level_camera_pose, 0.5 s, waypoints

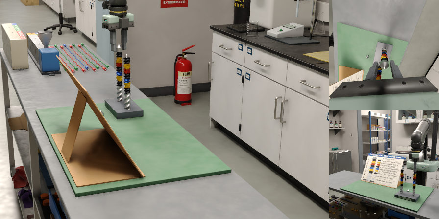R -163 416 1959, 0 100 0, 76 0 65, 35. Base. Camera 661, 0 32 95, 100 -1 0
R459604740500600500576500565035 B500500500

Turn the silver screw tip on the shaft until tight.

R459604740500600500472500596035 B500499500
